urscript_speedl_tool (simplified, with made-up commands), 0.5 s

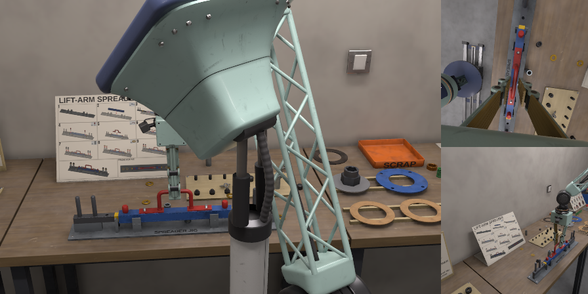R -136 744 1306, 0 100 1, -9 -1 100, 24. Base. Camera 869, 0 42 91, 100 0 0

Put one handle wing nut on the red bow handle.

speedl(in_tool([-0.083, 0.079, -0.105, -0.02, 0.07, 0.81]), a=5)
rq_move(189)
set_base([0.000, 0.000, 0.000])
